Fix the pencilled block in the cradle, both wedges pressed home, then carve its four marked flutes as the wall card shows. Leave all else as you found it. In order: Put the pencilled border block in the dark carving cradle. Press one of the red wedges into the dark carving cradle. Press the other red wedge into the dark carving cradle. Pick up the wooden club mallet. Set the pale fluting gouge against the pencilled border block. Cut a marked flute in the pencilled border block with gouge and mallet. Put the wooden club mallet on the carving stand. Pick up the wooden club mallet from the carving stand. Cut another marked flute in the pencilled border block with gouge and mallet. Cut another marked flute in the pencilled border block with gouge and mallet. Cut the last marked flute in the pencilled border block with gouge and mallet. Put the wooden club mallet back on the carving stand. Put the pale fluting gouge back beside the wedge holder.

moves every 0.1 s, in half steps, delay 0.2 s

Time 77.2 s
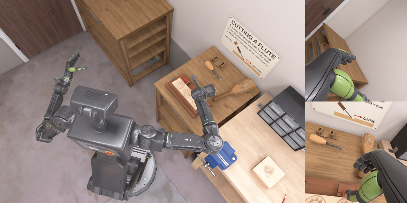C565 R573823419493595531592495538057t515511625i521582625m504583625r487583622l472585609e565771317 L376798460586495550551510414096t515512623i521394624m504394625r487393622l472396602e327826346

B502501498
B510504494
B520508487
R498500508 B531512480
B541516474
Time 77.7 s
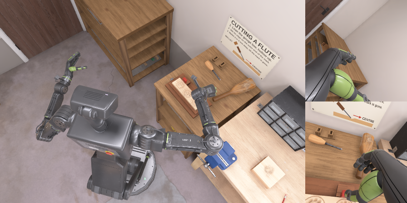C565 R574822418493595531593494537057t515511625i521582625m504583625r487583622l472585609e565771318 L378797462587495549550511414096t515512623i521394624m504394625r487393622l472396602e327826348

B549519469
B555521465
B558522462
B560522461
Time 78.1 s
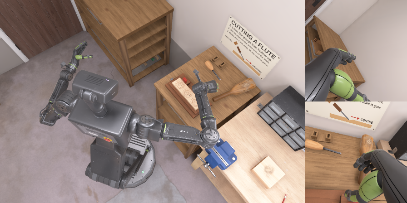C565 R579823427496595531595495529057t515511625i521582625m504583625r487583622l472585609e562771326 L387798487591495542542510410096t515512623i521394624m504394625r487393622l472396602e327826373

B559522462
B557521463
B554520465
B547518470
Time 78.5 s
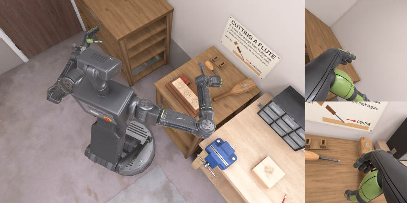C565 R587823437499595531598495518057t515511625i521582625m504583625r487583622l472585609e558771338 L402798518595495531532510406096t515512623i521394624m504394625r487393622l472396602e330826412

B539515475
B530512480
B520508487
B509504494
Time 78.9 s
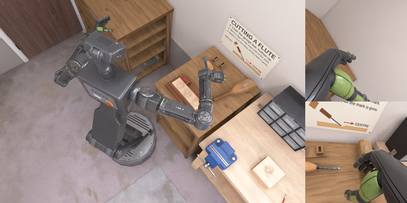C565 R594823444502595531599495510057t515511625i521582625m504583625r487583622l472585609e556771348 L417798541597495523523510403096t515512623i521394624m504394625r487393622l472396602e336826442

hold
hold
hold
hold
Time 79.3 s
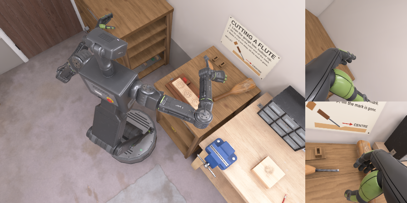C565 R595823444503595531600495508057t515511625i521582625m504583625r487583622l472585609e556771350 L420798544598495521522510403096t515512623i521394624m504394625r487393622l472396602e338826450

hold
hold
hold
hold
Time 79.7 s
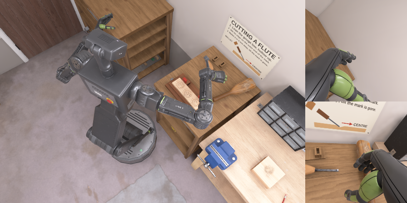C565 R595823444503595531600495508057t515511625i521582625m504583625r487583622l472585609e556771351 L420798544598495521522510403096t515512623i521394624m504394625r487393622l472396602e338826451

R503498496500506500500
R508500493498512501500
R516502491497522504500
R523504488497532504500
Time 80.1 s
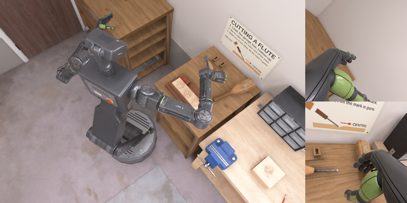C565 R595823444503595531600495505057t515511625i521582625m504583625r487583622l472585609e556771351 L420798544598495521522510403096t515512623i521394624m504394625r487393622l472396602e338826451

R531504486496540505500
R536506483494546506500
R535506481494548506500
R533506482494548506500
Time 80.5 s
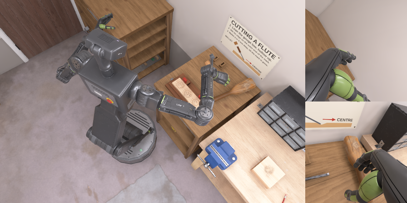C565 R602824441507596527598498480057t515511625i521582625m504583625r487583622l472585609e558774356 L420798544598495521522510403096t515512623i521394624m504394625r487393622l472396602e338826451

R533506482494546506500
R533506482494546506500
R533506482494546506500
R533508485494544506500
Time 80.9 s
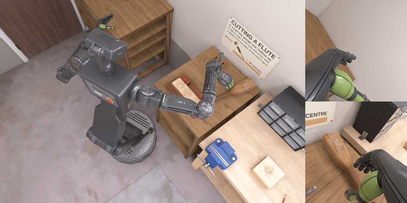C565 R610826437511598519585501448057t515511625i521582625m504583625r487583622l472585609e560777365 L420798544598495521522510403096t515512623i521394624m504394625r487393622l472396602e338826451

R533516485496544505500
R533524482496544505500e502510558
R530526484495540503500e499504553
R523526488495532503500e496506548
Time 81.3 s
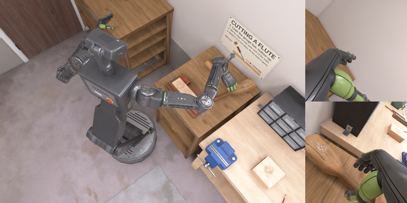C565 R617830433512599511563501422057t515511625i521582625m504583625r487583622l472585609e561780377 L420798544598495521522510403096t515512623i521394624m504394625r487393622l472396602e338826451

R515520490496522502500
R508510493498512501500
R503504494500506500500
hold
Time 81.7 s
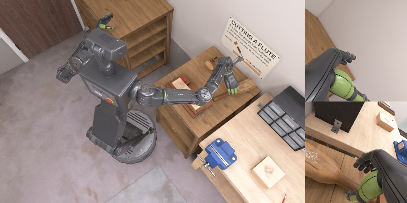C565 R622835431511599506545500411057t515511625i521582625m504583625r487583622l472585609e561782387 L420798545598495521522510403096t515512623i521394624m504394625r487393622l472396602e338827451

hold
hold
R497504499
R499514498
R500526496
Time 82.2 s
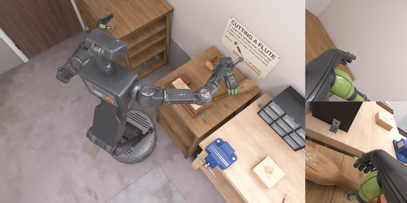C565 R623835431511599506544500410057t515511625i521582625m504583625r487583622l472585609e561782388 L420798544598495521522510403096t515512623i521394624m504394625r487393622l472396602e338826451

R499534494
R498542492
R501546493499500498500
R499546494
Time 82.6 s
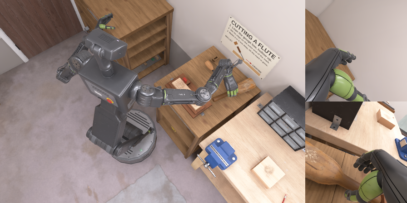C565 R623841430511599506544500410057t515511625i521582625m504583625r487583622l472585609e560784388 L420798544598495521522510403096t515512623i521394624m504394625r487393622l472396602e338826451

R498542496
R499534498
R499524498
R497516499
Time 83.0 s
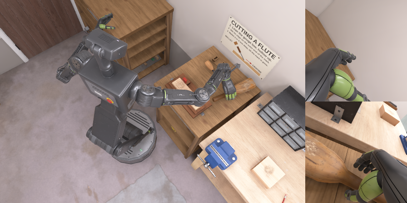C565 R623851429512599505544500410057t515511625i521582625m504583625r487583622l472585609e559789390 L420798544598495521522510403096t515512623i521394624m504394625r487393622l472396602e338826451

R497508499
hold
R499498498
hold
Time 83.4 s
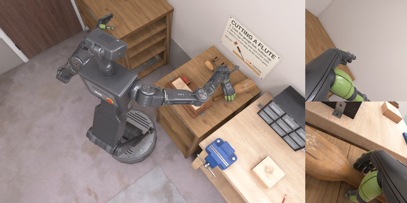C565 R623856429512599505544500410057t515511625i521582625m504583625r487583622l472585609e558791391 L420798544598495521522510403096t515512623i521394624m504394625r487393622l472396602e338826451

hold
Rt500505500i500495500m500495500r500495500l500494500
hold
Rt500505500i500495500m500495500r500495500l500494500
Rt500504500i500495500m500495500r500495500l500494500
Rt500504500i500495500m500495500r500495500l500494500
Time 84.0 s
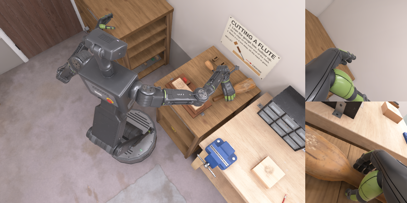C565 R623856429512599505544500410050t515514625i521579625m504579625r488579622l473580609e558791391 L420798544598495521522510403096t515512623i521394624m504394625r487393622l472396602e338826451

Rt500504500i500495500m500495500r500495500l500494500
Rt500505500i500495500m500495500r500495500l500494500
Rt500505500i500495500m500495500r500495500l500495500
Rt499505500i500495500m500495500r500495500l500495500
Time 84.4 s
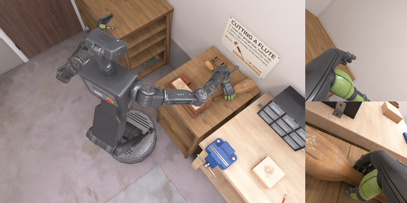C565 R623856429512599505544500410039t515519625i521573625m504573625r488573622l473573609e558791391 L420798544598495521522510403096t515512623i521394624m504394625r487393622l472396602e338826451

Rt499505500i500495500m500495500r500495500l500495500
Rt500501500i500495500m500495500r500495500l500495500
Ri500495500m500495500r500495500l500496500
Ri500495500m500495500r500495500l500501500
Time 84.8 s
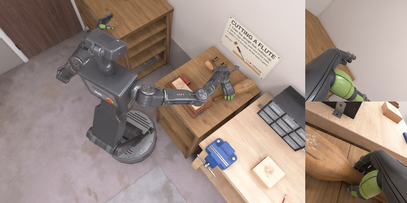C565 R623856429512599505544500410027t515524625i521566625m504566625r488567622l473566609e558791391 L420798544598495521522510403096t515512623i521394624m504394625r487393622l472396602e338826451

Ri500495500m500495500r500495500
Ri500494500m500495500r500495500
Ri500500499m500494500r500499500
Rt501514497i499494498m500498499r500498499
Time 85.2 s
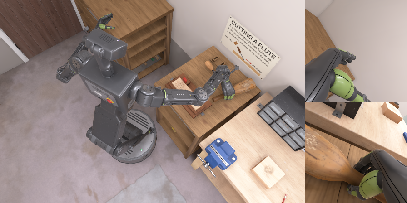C565 R623856429512599505544500410023t515523625i521561626m504560626r487561622l472565609e558791391 L420798544598495521522510403096t515512623i521394624m504394625r487393622l472396602e338826451

Rt503535488i499484494m500494496r500496498l500499500
Rt506550475i498474488m501488493r501493497l500498500
Rt506547473i498471485m501487493r501492497l500497500
R497494499t505533480i497472485m500491496r501496499l501495499
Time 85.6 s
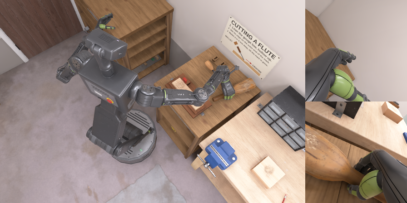C565 R623856429512599505544500410013t515529624i521559625m504557625r487559622l472566609e558791391 L420798544598495521522510403096t515512623i521394624m504394625r487393622l472396602e338826451

Rt504528484
Ri498472485m500496498r500499500l501494499
Rt505530482m501498499r500499500
Ri498472485r500499500
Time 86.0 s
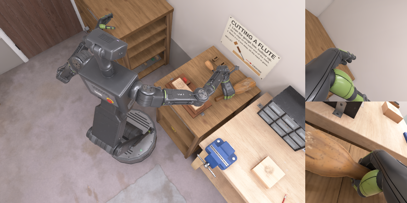C565 R623856429512599506544500410000t516544619i521555624m504546620r488551619l473564609e558791391 L420798544598495521522510403096t515512623i521394624m504394625r487393622l472396602e338826451

hold
Rt504530483m500497498r500498500
hold
Rm501496497l501496499
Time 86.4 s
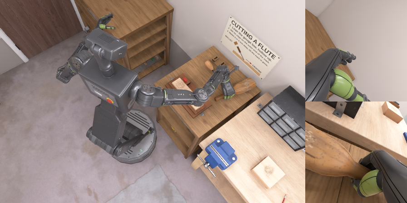C565 R623856429512599506544500410000t516543619i521555624m504546620r488551619l473562608e558791391 L420798544598495521522510403096t515512623i521394624m504394625r487393622l472396602e338826451

R498492501
Rr500497499
Ri498471485m500496498r500498499l500498500
Rt504528484i498472485m499494498r500498500
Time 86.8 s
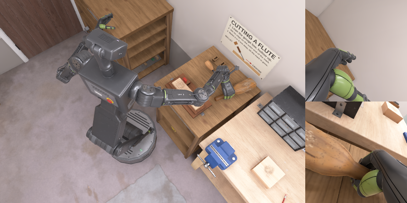C565 R623856429512599505544500410000t516543619i521554623m505545620r488550619l473561608e558791391 L420798544598495521522510403096t515512623i521394624m504394625r487393622l472396602e338826451

Ri497471484m499493498r500499500l500499500
R497494499t504530482m500493497l500500501
R497490499501500497500t505531481i497470483m501494497r500499500
R497486499503500494500t505532481m501494497r500499500
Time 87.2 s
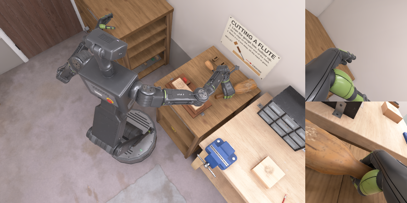C565 R623856429512599506544500410000t515546619i521551624m504544620r488547619l473559608e558791391 L420798544598495521522510403096t515512623i521394624m504394625r487393622l472396602e338826451

R497480499505500488500i496469482l500498500
R499472498507500483500r500498500
R498466496509500479500
R495462496512500475500i496469481l501498500
